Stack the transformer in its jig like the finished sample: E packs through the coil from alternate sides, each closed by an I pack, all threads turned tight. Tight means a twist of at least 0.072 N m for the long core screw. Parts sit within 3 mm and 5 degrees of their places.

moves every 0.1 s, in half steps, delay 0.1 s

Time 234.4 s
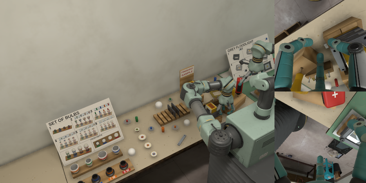C539 R657771581500600499590500544142t500388626i562535646m439535646e721716552 L609812557500600500410500456038t500527647i523486647m477487647e546740528

R498484496 L484438491
R496470496 L465414479
R479450497500500503500 L429396462
R456438498499500504500 L396392445
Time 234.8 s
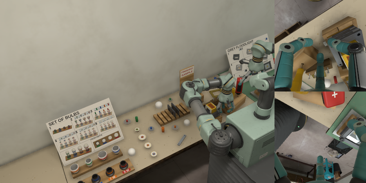C539 R656768581500600500590500544142t500388626i562535646m439535646e720715552 L605801555500600500410500456038t500527647i523486647m477487647e541732526

R415444498498500509500e442456525 L365412431
R378460500495500512500e417458541 L351436423
R350478501492500515500 L342464418499500501500
R336490502492500517500 L340480417
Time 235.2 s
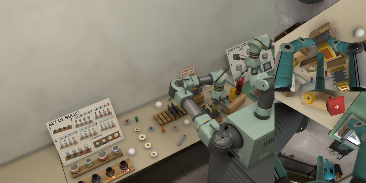C539 R641761581495600497590506544142t500388626i562535646m439535646e709708557 L584790545501600501410501456038t500527647i523486647m477487647e520724515

R330496502491500519500 L340490417
R327498499491500519500 L340496414e368490377
R324498499491500519500 L340500414
R324498499492500520500 L340508414
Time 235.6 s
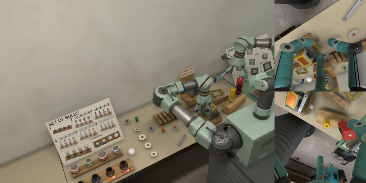C539 R619761582487599493589514543142t500388626i562535646m439535646e691706566 L563789534500600500410500456038t500527647i523486647m477487647e500723497

R324500499491500522500 L345526418
R323506501491500522500 L354546423
R323524501491500522500 L382554436
R325548502492500520500 L414550452
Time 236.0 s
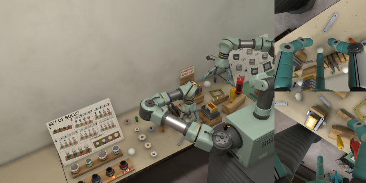C539 R588762582477596488587526542142t500388626i562535646m439535646e671709571 L537795521500600500410500456038t500527647i523486647m477487647e485726476

R327578502492500520500 L451534471
R329604504492500520500
R329620504492500520500
R329630504492500520500
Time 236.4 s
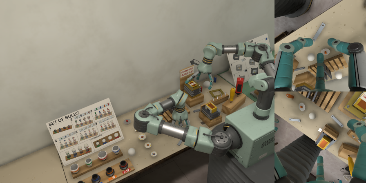C539 R565773583469594484584535541142t500388626i562535646m439535646e649721574 L531799518500600500410500456038t500527647i523486647m477487647e481729470

R330632502492502520500
R336634502492502520500
R356628501494502519500
R385622501495500514500
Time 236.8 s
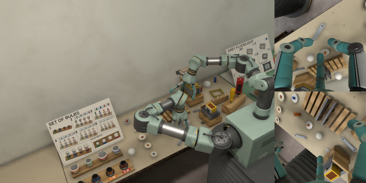C539 R539792584460589479580545539142t500388626i562535646m439535646e626738570 L531799518500600500410500456038t500527647i523486647m477487647e481729470

R426598501
R462572500500500506500
R487542499
L504496498
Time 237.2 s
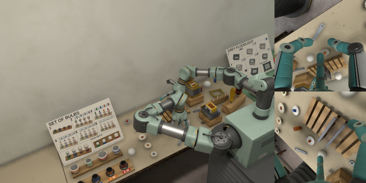C539 R526807584456587477578550538142t500388626i562535646m439535646e615749564 L531799518500600500410500456038t500527647i523486647m477487647e481729470

hold
hold
hold
hold
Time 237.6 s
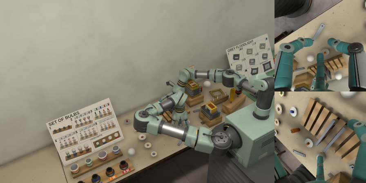C539 R526809584455587478578550538142t500388626i562535646m439535646e615749564 L531799518500600500410500456038t500527647i523486647m477487647e481729470

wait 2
R507496498 L504498501
R508496497 L507498501
R508496497
hold
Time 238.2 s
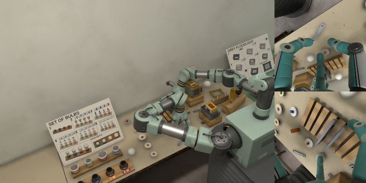C539 R526809584455587478578550538142t500388626i562535646m439535646e615749564 L531799518500600500410500456038t500527647i523486647m477487647e481729470

hold
hold
R504510496
R505526494
R505540494
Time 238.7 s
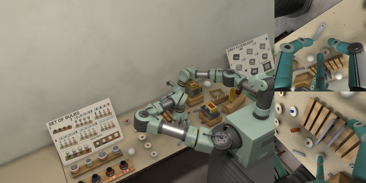C539 R526810584455587478578550538142t500388626i562535646m439535646e615750564 L531799518500600500410500456038t500527647i523486647m477487647e482729470

R506544497
R504532498
hold
hold
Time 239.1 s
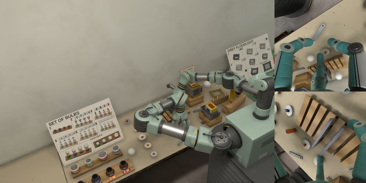C539 R526816584455587478578550538142t500388626i562535646m439535646e615754563 L531799518500600500410500456038t500527647i523486647m477487647e482729470

hold
hold
Ri490495500m510495500
Ri479489502m521488502
Ri479489502m520488502
